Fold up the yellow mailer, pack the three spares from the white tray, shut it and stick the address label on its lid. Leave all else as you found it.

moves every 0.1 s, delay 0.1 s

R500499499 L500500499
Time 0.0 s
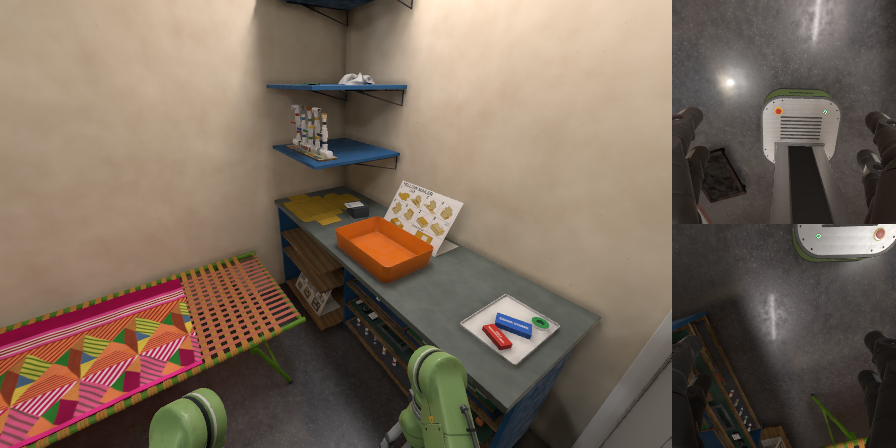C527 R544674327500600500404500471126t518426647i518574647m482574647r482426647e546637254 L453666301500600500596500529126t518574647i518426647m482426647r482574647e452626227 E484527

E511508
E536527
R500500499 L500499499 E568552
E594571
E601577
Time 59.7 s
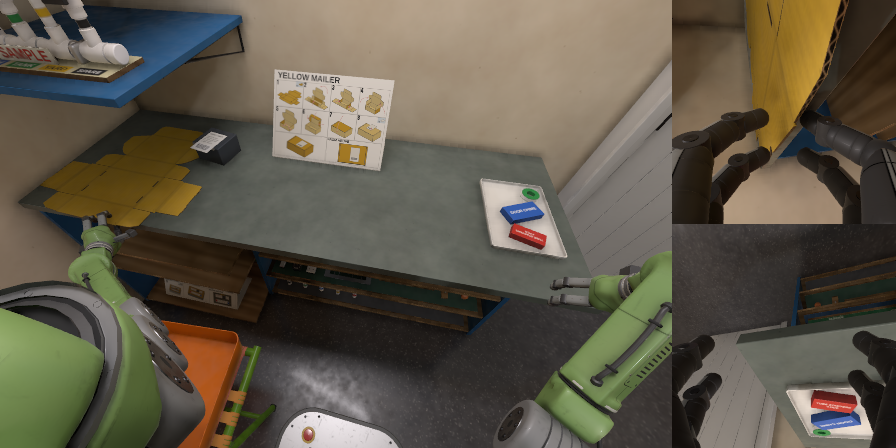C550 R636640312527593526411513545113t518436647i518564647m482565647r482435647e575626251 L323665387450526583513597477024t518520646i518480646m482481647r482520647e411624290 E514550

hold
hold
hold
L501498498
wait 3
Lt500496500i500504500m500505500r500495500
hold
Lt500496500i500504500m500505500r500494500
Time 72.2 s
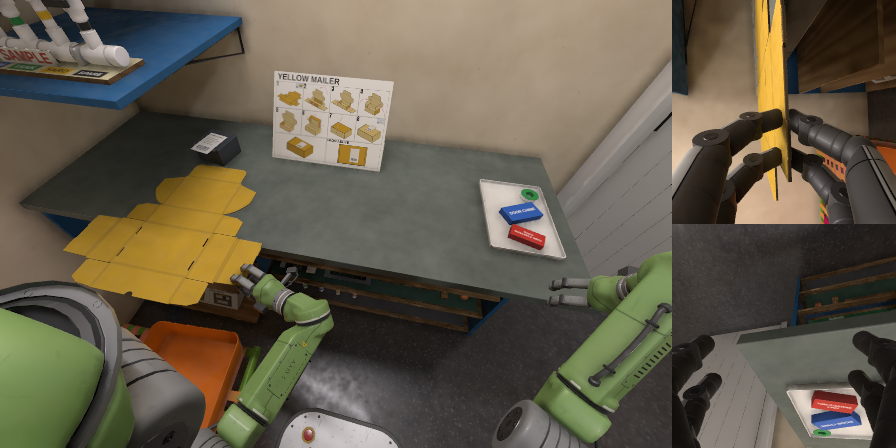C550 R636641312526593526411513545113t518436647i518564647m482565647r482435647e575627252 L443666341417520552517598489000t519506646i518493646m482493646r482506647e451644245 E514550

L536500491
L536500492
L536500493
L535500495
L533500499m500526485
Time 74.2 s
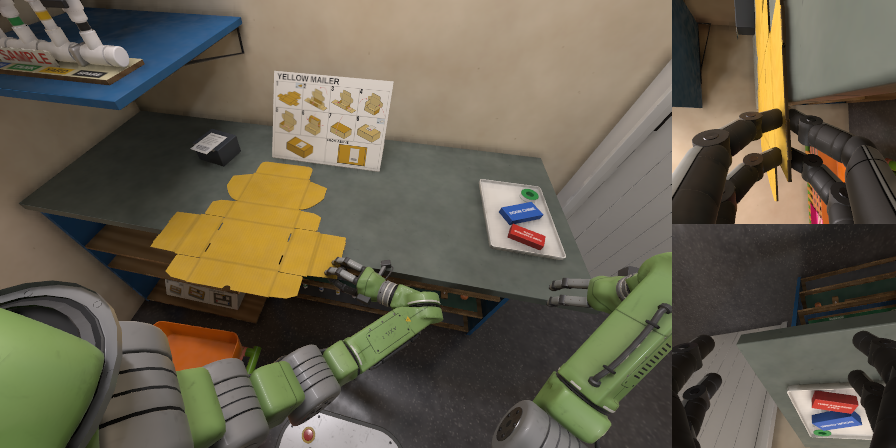C550 R636641312526593526411512545113t518436647i518564647m482565647r482435647e574627251 L500666348417520552517598489000t519506646i518493646m482493646r482506647e488637274 E514550

hold
R489498504501505502500t500497500i500503500m500503500r500497500 L499501500t500486492i500523488m500520490r500477488
R481498509502510503500t500492500i500509500m500508500r500492500 L499502500t500495498i500508497m500507497r500492497
R478499511502512504500t500489498i500514497m500513497r500487497 Lt500501500i500499500m500499500r500501500
R478500511502513504500t500486495i500516494m500516494r500484494 L499500498499500499500t500501500i500499500m500499500
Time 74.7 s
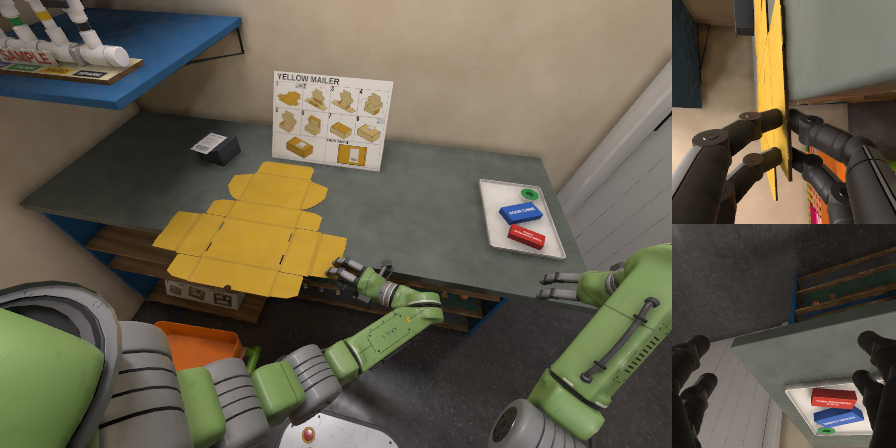C550 R630641315526593525417508555126t518428646i518573646m482573646r482427646e572626252 L500667348417521552517598489000t519507647i518492647m482492646r482507647e488637274 E514550

R479499511503513504500t500487494i500512494m500512494r500488494 L502498492495502493500t500501499i500499499m500499499r500501499
R479499511503512505500 L505495485491503487500t500502499i500498499m500498499r500501499
R479499510502512505500t500495498 L505488483488505483500t500506500i500495500m500495500r500507500
R478499510502512505500t500499499 L503481485487507482500t500512501i500489500m500489501r500513500
R478499511503513504500 L498476489485508482500t500515500i500485500m500485500r500517499
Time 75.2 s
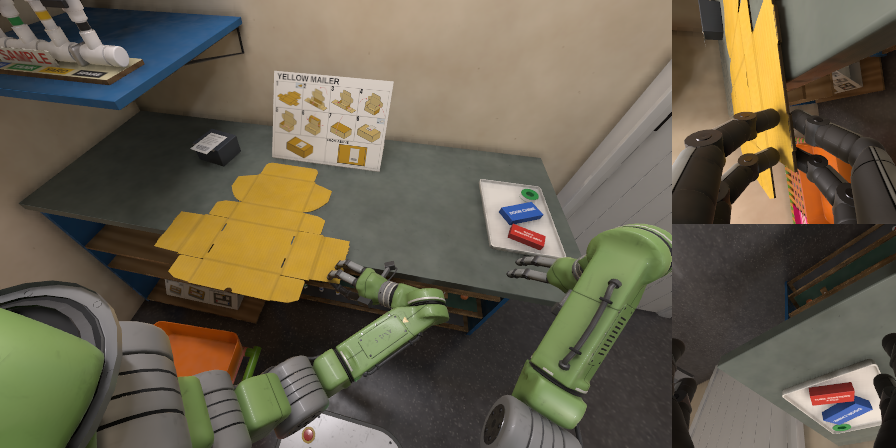C550 R619641321524594523432499573126t518414640i518585640m482585640r482415640e568623253 L502663342429547553538588471013t519515646i518486647m482486646r482515647e481639268 E514550

R476499512503513505500 L491474495485510483500t500517500i500483500m500482500r500521499
R473500513503514505500 L477477505486514486500t500518500i500482500m500482500r500519500
R470500514502514505500 L463481513488517490500t500520500i500482500m500481500r500517500
R465500514502514506500 L456484516490518492500t500520499i500482500m500481500r500516500
R460501514503514506500 L454486517491518493500t500517500i500482500m500481500r500516500
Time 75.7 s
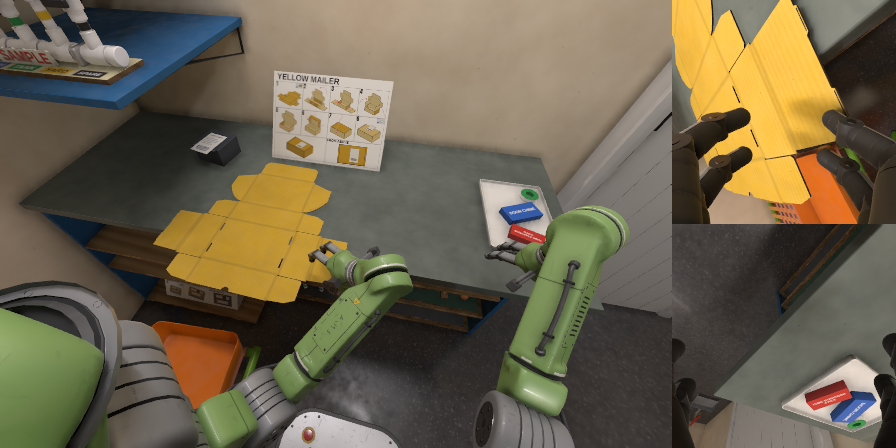C550 R604641329521595521454490588126t518415640i518585640m482585640r482415640e564620254 L490653345459575552545567440070t519545647i518459647m482459647r482542646e467640263 E514550

R455501514502513506500 L454488517491518495500t500515500i500482500m500482500r500517500
R452502514502512506500 L455490517492517496500t500512501i500482500m500482500r500518500
R451502514502511506500 L455493516492515497500t500514500i500482500m500482500r500518500e492502507
R451503513502511506500 L454495516492513497500t500515499i500482498m500482498r500518498
R451503513501511507500 L454497517493512498500t500517496i500482495m500483495r500517495
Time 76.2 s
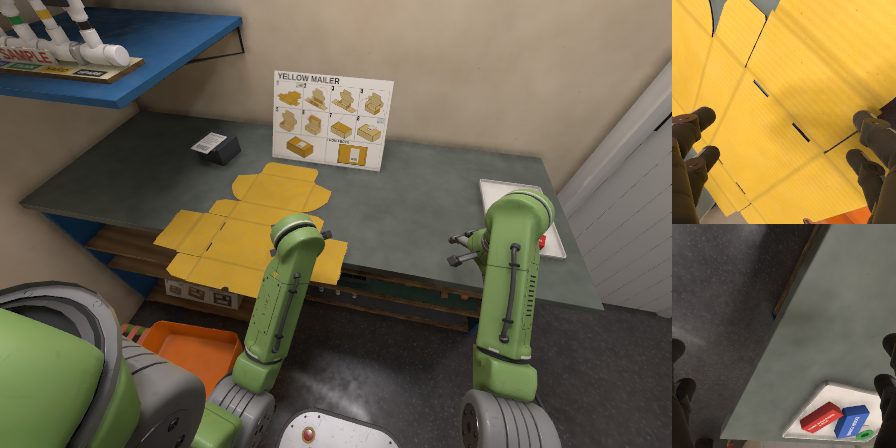C550 R576642337516597520479483596126t518415640i518585640m482585640r482415640e557616255 L464648355483586547527550418126t519572646i518428646m482427646r482573646e460640264 E514550

R450502513501510507500 L454498516494511499500t500516493i500485493m500486493r500515493
R451502513502510506500e489496509 L454499515494511500500t500509496m500491495r500510495
R451503513502511506500e488498512 L454499515494511500500t500506497
R451503513501511506500 L454499516494511499500
R451502513501511506500 L454500516494510499500t500500499
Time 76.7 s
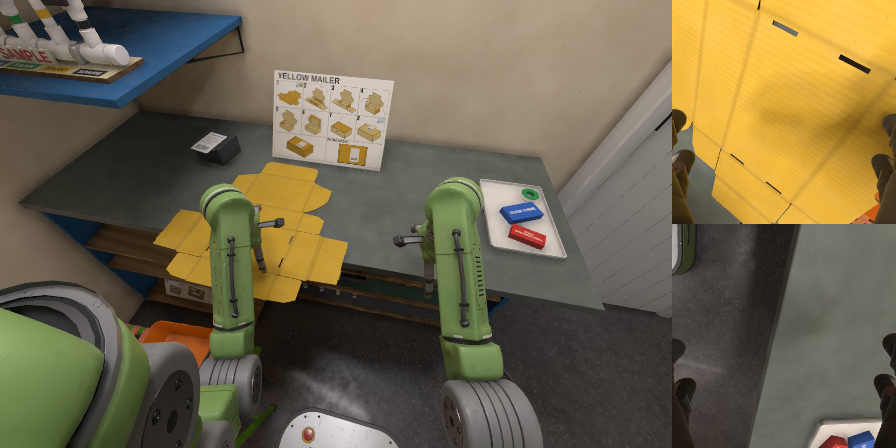C550 R549644344510598519501481598126t518415640i518585640m482585640r482415640e551613260 L439649364494592539510539409126t519586640i518415640m482416640r482585640e454636275 E514550

R452503512501510506500 L455500516494510500500
R453503512501508506500 L456499516494510500500
R455504513500507505500 L456499515493509500500
R457505513498505504500 L457500514493508500500e475485530
R458506512497504503500 L459501513493507500500e476485528
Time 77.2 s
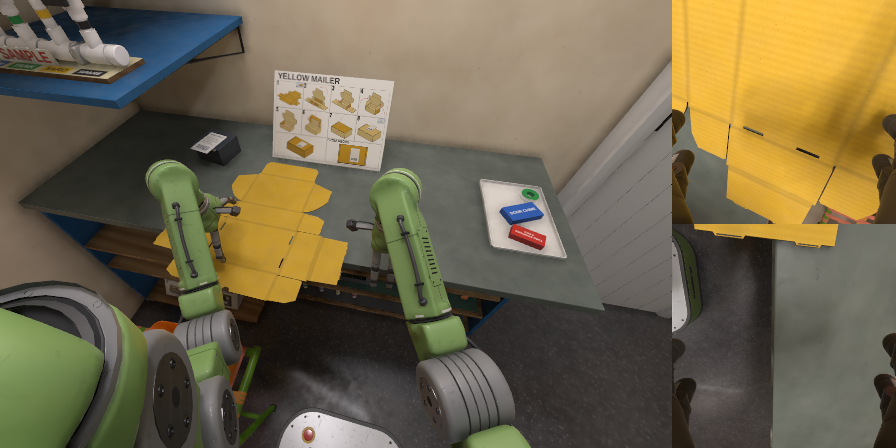C550 R527646350505598517516483597126t518415640i518585640m482585640r482415640e543608269 L418649371501596528495528404126t519584640i518415640m482416640r482585640e442628291 E514550

R460507512496502503500 L461502513492506501500e476482527
R461506512496501503500 L463503512492505501500e478480527
R462507512495500502500 L464504511492504502500
R462507512495500502500 L464504511491503502500
R462508512495500502500 L464505512491503502500
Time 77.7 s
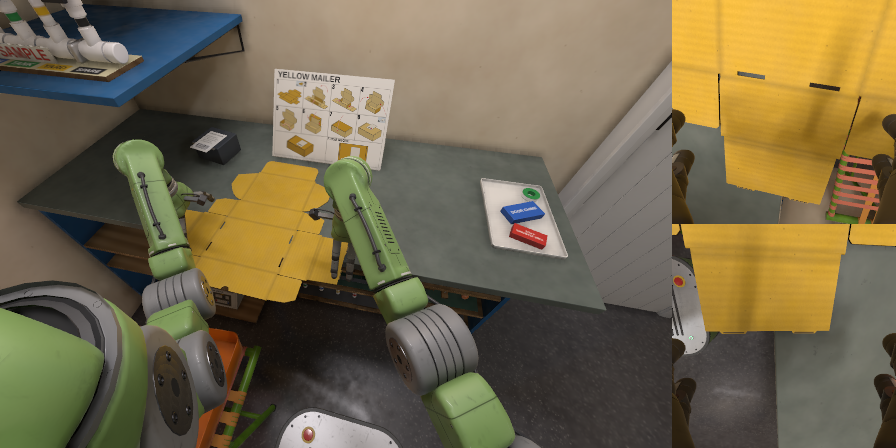C550 R505650357502600507519493598126t518415640i518585640m482585640r482415640e533600281 L397651377502599512485512402126t519584640i518415640m482416640r482585640e430616306 E514550

R462509512495500502500 L464505512491503503500
R465507512495499502500 L467505510492503503500
R479503507 L480502506
R494500501 L494499501499500502500
R501499498501500501500
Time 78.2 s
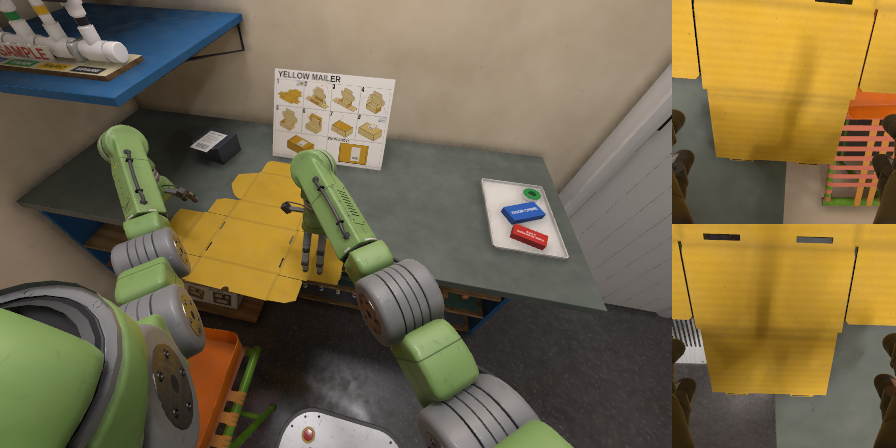C550 R491654360501600499518500598126t518415640i518585640m482585640r482415640e525593291 L384654381500600500481500402126t519585640i518415640m482415640r482585640e422604314 E514550

hold
R502499499
hold
hold
hold
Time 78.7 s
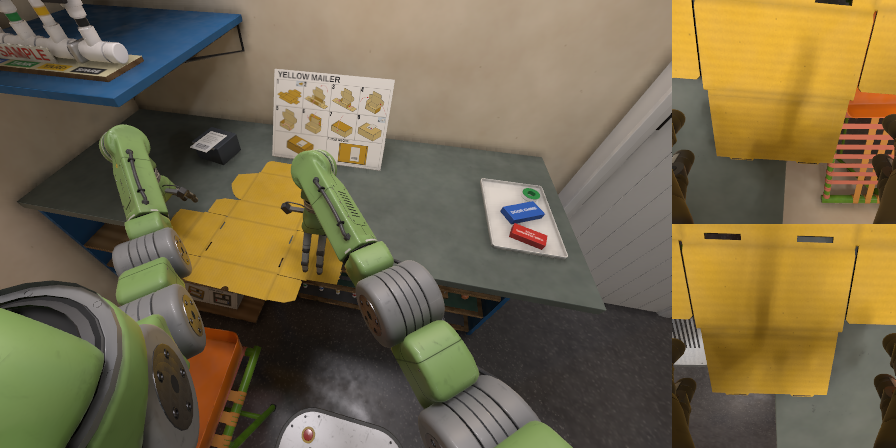C550 R491654361500600500519500598126t518415640i518585640m482585640r482415640e524593291 L384654381500600500481500402126t519585640i518415640m482415640r482585640e422605315 E514550

L503498498
hold
hold
hold
hold
R503509493502502500500 L502509501502502499500
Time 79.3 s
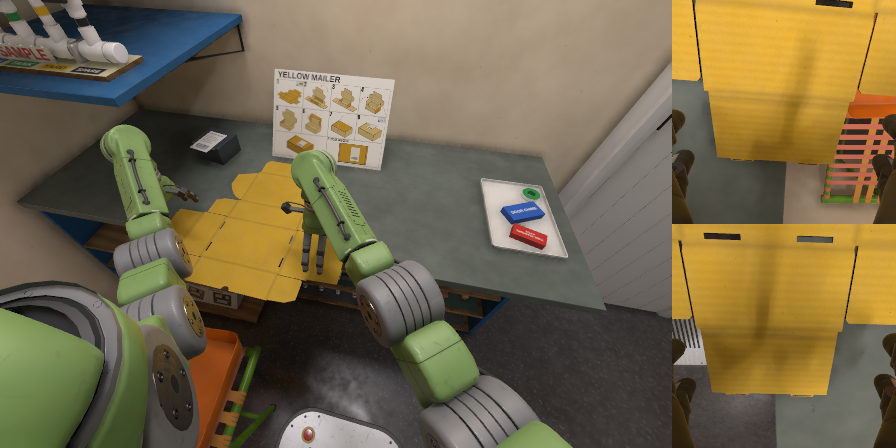C550 R491653361500600500519500598126t518415640i518585640m482585640r482415640e524593291 L384654381500600500481500402126t519585640i518415640m482415640r482585640e423605315 E514550

R506518488503504500500 L504519503503504499500
R506522488503503500500 L504521502503504499500
R504518492502502500500 L503516501
R502514495 L501512499
R501510497501501500500 L501509499
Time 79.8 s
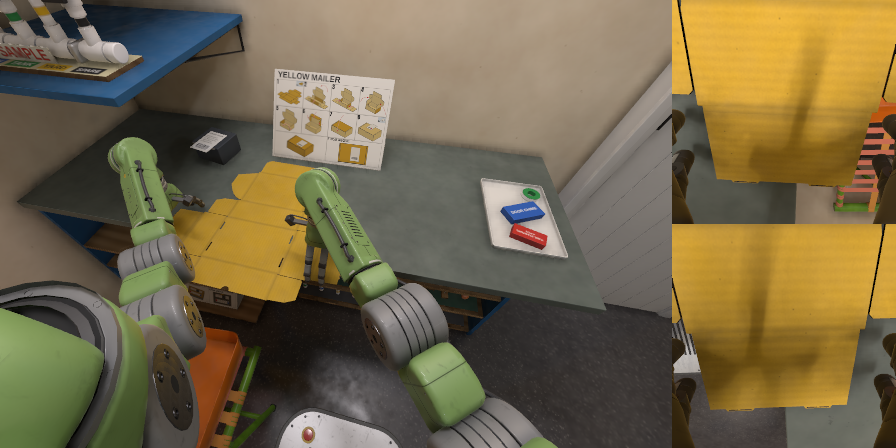C550 R493663357500600504523496597126t518415640i518585640m482585640r482415640e527601285 L385663383501600503477504403126t519585640i518415640m482415640r482585640e423608314 E514550

R501508498 L501507499
R501507499 L501506499
L501503498
hold
L502501499500500500500
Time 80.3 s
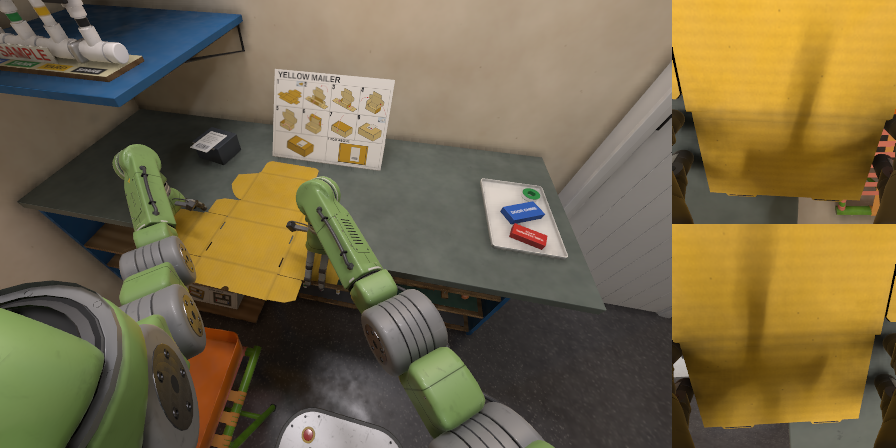C550 R493666357501600505524495597126t518415640i518585640m482585640r482415640e527603285 L385666383501600504477504403126t519585640i518414639m482414640r482585640e423609314 E514550

R501501499 L502501499t499500501
R502501499
R506500499 L507500499i500501501
R512500499499500500500 L512499499t500499500
R516500499i500499500 L516499498
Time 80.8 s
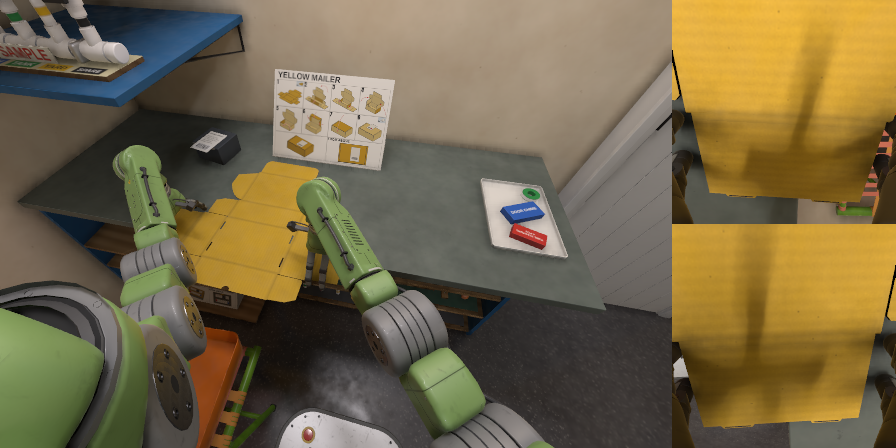C550 R495666357501600505524495597126t518415640i518586640m482585640r482415640e528604284 L388666383501600505477505403126t518586640i518414640m482414640r482585640e425611313 E514550

R519500498e508506498 L519499496t501499500
R527500496e513510496 L528499495
R535500495499499500500i500499500 L536499493i500502501m500501501e518516492
R540500495 L540499492499499500500e520519491
R542500495m500499500 L541500492m500501500e520518492
